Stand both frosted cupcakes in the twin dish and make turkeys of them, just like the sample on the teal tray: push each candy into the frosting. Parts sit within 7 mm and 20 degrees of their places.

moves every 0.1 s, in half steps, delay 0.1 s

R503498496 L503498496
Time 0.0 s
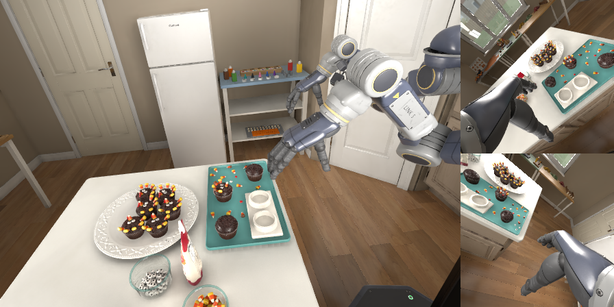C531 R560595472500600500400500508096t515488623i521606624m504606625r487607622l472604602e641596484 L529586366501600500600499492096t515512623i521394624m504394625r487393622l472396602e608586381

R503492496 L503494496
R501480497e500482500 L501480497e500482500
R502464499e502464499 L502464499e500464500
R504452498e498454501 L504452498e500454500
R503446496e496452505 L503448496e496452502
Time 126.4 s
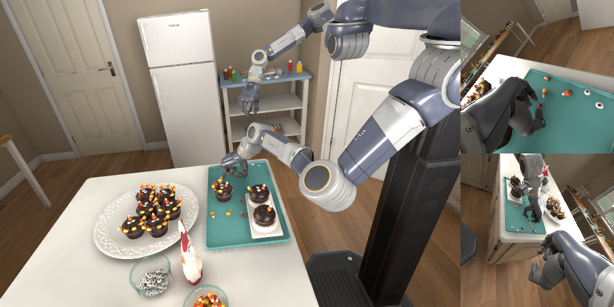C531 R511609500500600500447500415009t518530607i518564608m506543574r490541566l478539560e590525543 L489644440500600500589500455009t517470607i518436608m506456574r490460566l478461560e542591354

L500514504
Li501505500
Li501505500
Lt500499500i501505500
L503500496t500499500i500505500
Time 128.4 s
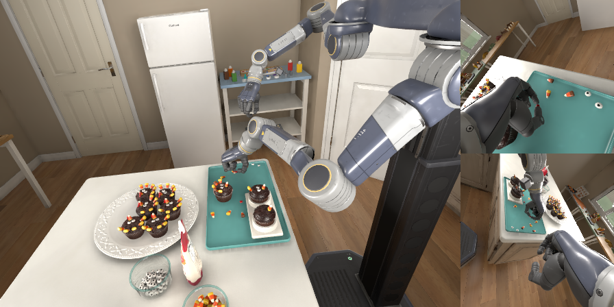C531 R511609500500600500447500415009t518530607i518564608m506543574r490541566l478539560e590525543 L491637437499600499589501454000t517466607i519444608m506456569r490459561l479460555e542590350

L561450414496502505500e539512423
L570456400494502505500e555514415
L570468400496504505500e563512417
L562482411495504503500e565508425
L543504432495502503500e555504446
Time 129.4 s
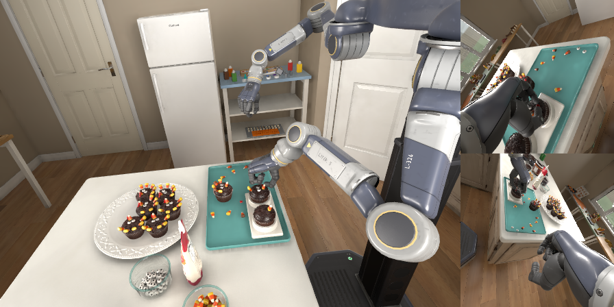C531 R511609500500600500447500415009t518530607i518564608m506543574r490541566l478539560e590525543 L511632407493600495587503452000t517466607i519444608m506456569r490459561l479460555e564594323

hold
hold
Lt501499499i500502499
Lt500499500i500501500
Lt500501500i500499500
Lt500503500i500497500
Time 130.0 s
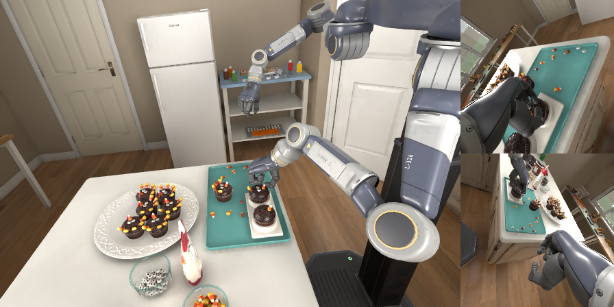C531 R511609500500600500447500415009t518530607i518564608m506543574r490541566l478539560e590525543 L511632407493600494587503452000t517466607i519444608m506456569r490459561l479460555e564594323

Lt500504500i500496500
Lt500505501i499492500m500500502r500500502l500500501
Lt500502500m500500504l500501502
Lm500500504r500501503l500501503
Lm500500503r500500502
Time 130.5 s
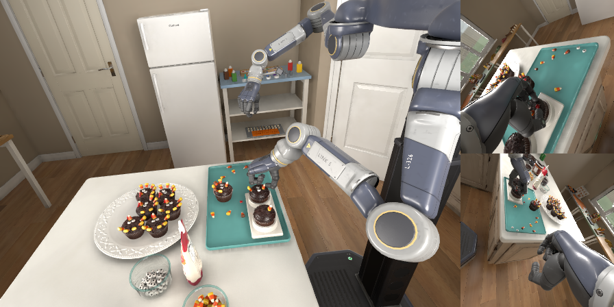C531 R511609500500600500447500415009t518530607i518564608m506543574r490541566l478539560e590525543 L511632407493600494587503452009t517470607i518436608m506457572r490460563l479461557e564594323

Lm500500502r500500502l500500502
Lr500500502
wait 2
L505498497
L505496497
L504488498
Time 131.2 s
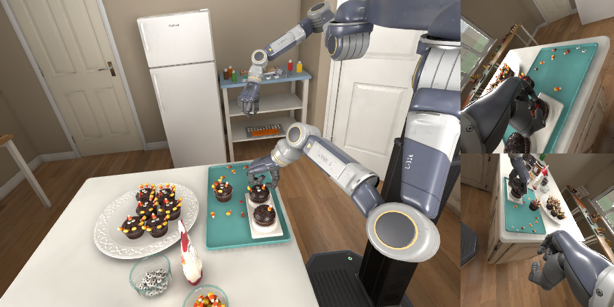C531 R511609500500600500447500415009t518530607i518564608m506543574r490541566l478539560e590525543 L511632407493600494587503452009t517470607i518436608m506457574r490460566l478461559e564594323

L501484502
L501488502
hold
hold
hold
L503484505500502500500t500502500i499499500
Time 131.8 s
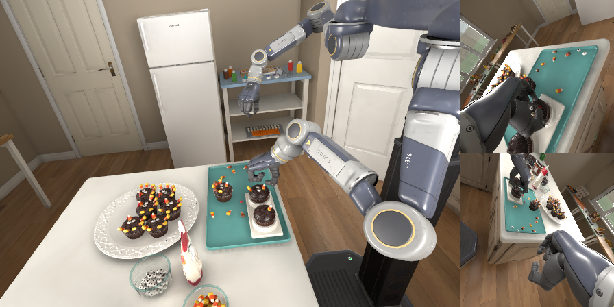C531 R511609500500600500447500415009t518530607i518564608m506543574r490541566l478539560e590525543 L511630407493600494587503452009t517470607i518436608m506457574r490460566l478461559e563594324

L503470519499506498500t499510501i498491499
L496472545499512494500t498516504i497483505
L491484573499520489500t498517512i498477516e429480550
L487498595498526488500t499517516i499482516e420472567
L484510608498528488500t500512513e422470579
